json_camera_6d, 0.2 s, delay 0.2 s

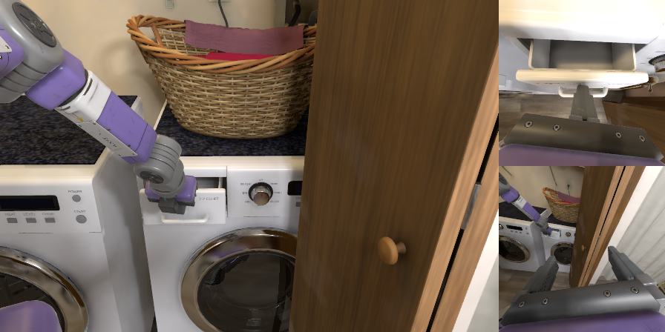R 154 65 151, 0 -22 97, 94 -34 -8, 94. L -155 92 906, 2 46 89, 99 10 -8, 0. Camera 1311, 1 -88 -48
{"right": {"position": [0.154, 0.065, 0.151], "rotation": [-0.348, -0.913, -0.210, 0.937, -0.340, -0.077], "gripper": 0.094}, "left": {"position": [-0.155, 0.092, 0.906], "rotation": [0.124, -0.882, 0.455, 0.992, 0.099, -0.078], "gripper": 0.000}}

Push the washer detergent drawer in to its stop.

{"right": {"position": [0.154, 0.065, 0.151], "rotation": [-0.348, -0.913, -0.210, 0.937, -0.340, -0.077], "gripper": 0.094}, "left": {"position": [-0.158, 0.068, 0.953], "rotation": [0.124, -0.913, 0.389, 0.992, 0.103, -0.074], "gripper": 0.000}}
